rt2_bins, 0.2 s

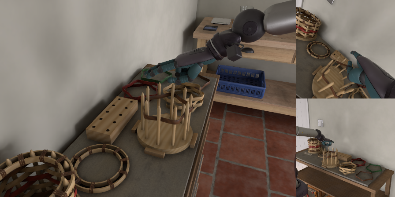R 515 53 197, 16 1 -99, 98 13 16, 51, tips 25 82 91, 27 143 97, 4 153 102, -9 34 65, -19 35 60. Base. Camera 390 637 525, 31 -80 -52, -93 -36 1

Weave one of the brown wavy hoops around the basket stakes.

0 130 135 128 129 126 101 119 128 128 128 128 128 128 128 128 128 128 128 128 128 128 128 128 128 128
